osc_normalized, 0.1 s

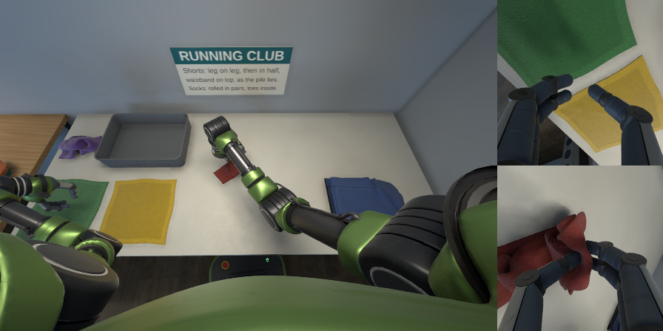R 577 -16 869, 25 -55 -80, 33 -73 60, 0, tips 0 -6 141, 12 11 145, -12 12 146. L 407 635 928, 0 0 -100, 72 -69 0, 20, tips 0 19 145, 12 -18 147, -12 -18 147. Base. Camera 99 -4 1619, 48 -6 -88, -11 -99 0

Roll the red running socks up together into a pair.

[-0.012, 0.034, -0.010, -0.064, -0.045, 0.049, 1.00, 0.000, 0.000, 0.000, 0.000, 0.000, 0.000, 0.000, 0.000, 0.000, 0.000, 0.000, 0.000, 0.000, 0.000, 0.000, 0.69, 0.000, 0.000, 0.000, 0.000, 0.000, 0.000, 0.000, 0.000, 0.000, 0.000, 0.000, 0.000]
